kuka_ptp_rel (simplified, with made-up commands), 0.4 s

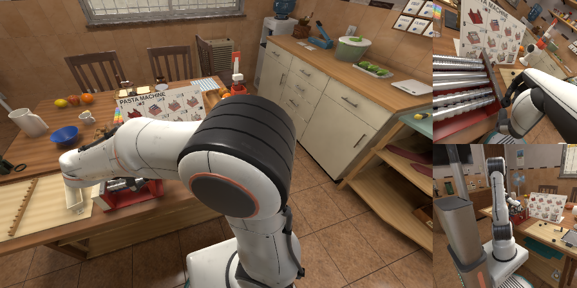R joints -50 9 115 -63 78 94, 462 272 129, 0 0 -100, 71 -71 0, 18, tips 24 39 155, 24 95 156, 9 62 105, -14 57 94, -31 55 84. Torso joints 417. Base. Head -18 46. Camera 18 133 725, 66 -21 -72, -30 -95 0

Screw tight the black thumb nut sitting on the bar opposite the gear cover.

PTP_REL {A1 0.27, A2 -2.03, A3 2.50, A4 -0.26, A5 -4.74, A6 -2.83}
GRIP(12.4)
SET_thumb({thumb_x 0.5, thumb_y 4.0, thumb_z -1.8})
SET_index({index_x 0.6, index_y -4.3, index_z -1.8})
SET_middle({middle_x 0.7, middle_y -0.1, middle_z -2.7})
SET_ring({ring_x -0.1, ring_y -0.1, ring_z -2.3})
SET_little({little_x 0.4, little_y 0.5, little_z -1.5})
